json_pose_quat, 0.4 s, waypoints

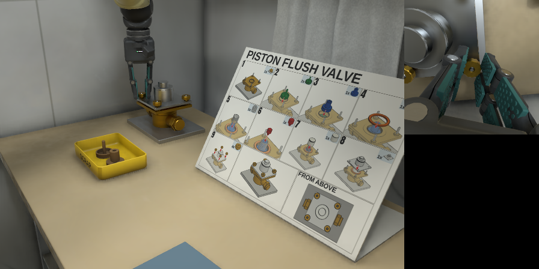R 810 279 109, 0 0 -100, -93 37 0, 21. Camera 333 -757 437, 51 77 -38, 83 -55 0
{"arm": {"position": [0.810, 0.279, 0.109], "rotation": [0.000, 0.559, -0.829, -0.003], "gripper": 0.021}}

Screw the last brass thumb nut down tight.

{"arm": {"position": [0.809, 0.280, 0.109], "rotation": [0.000, 0.581, -0.814, -0.003], "gripper": 0.037}}
